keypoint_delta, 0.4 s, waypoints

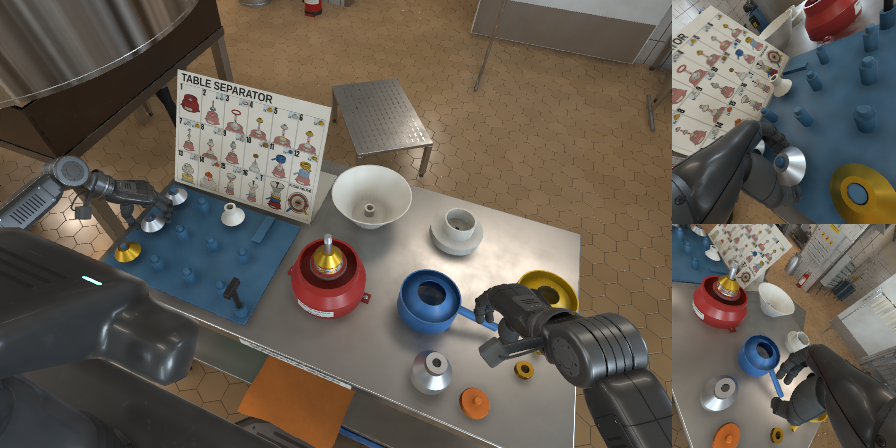R 259 615 255, 0 100 1, -13 -1 99, 26, tips 15 26 124, 24 67 125, 7 67 125, -10 41 66, -21 40 59. L -458 785 609, 0 100 0, -92 0 -39, 56, tips 15 -10 125, 24 -82 126, 6 -81 126, -10 -40 65, -21 -39 58. Base. Camera 810, 1 79 61, 100 -1 0

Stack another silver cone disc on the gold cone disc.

R500500500501500495499500504t500500500i501501500m500500500r500500499l500500499 L500488500514500506485500494t500497500i499502500m500501500r500500498l500500499 B500500500
